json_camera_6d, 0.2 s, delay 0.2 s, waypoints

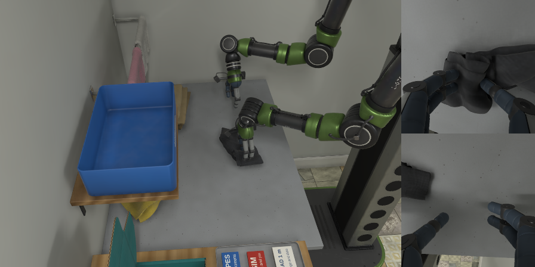R 142 -149 1481, 3 73 68, -21 -66 72, 60, tips 0 -39 145, 12 38 147, -12 37 146. L 174 76 1331, 7 84 54, -22 -52 83, 33, tips 0 28 146, 12 -23 147, -12 -22 147. Base. Camera 1001, -3 -73 -68
{"right": {"position": [0.142, -0.149, 1.481], "rotation": [-0.977, 0.167, -0.135, -0.213, -0.664, 0.717], "gripper": 0.060, "thumb": [0.000, -0.039, 0.145], "index": [0.012, 0.038, 0.147], "middle": [-0.012, 0.037, 0.146]}, "left": {"position": [0.174, 0.076, 1.331], "rotation": [-0.974, 0.173, -0.146, -0.216, -0.518, 0.828], "gripper": 0.033, "thumb": [0.000, 0.028, 0.146], "index": [0.012, -0.023, 0.147], "middle": [-0.012, -0.022, 0.147]}, "base": [0.000, 0.000, 0.000]}

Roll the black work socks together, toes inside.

{"right": {"position": [0.142, -0.149, 1.481], "rotation": [-0.978, 0.162, -0.133, -0.208, -0.665, 0.717], "gripper": 0.060, "thumb": [0.000, -0.039, 0.145], "index": [0.012, 0.038, 0.146], "middle": [-0.012, 0.038, 0.146]}, "left": {"position": [0.173, 0.054, 1.307], "rotation": [-0.974, 0.173, -0.144, -0.214, -0.522, 0.825], "gripper": 0.041, "thumb": [0.000, 0.031, 0.146], "index": [0.012, -0.025, 0.147], "middle": [-0.012, -0.027, 0.147]}, "base": [0.000, 0.000, 0.000]}
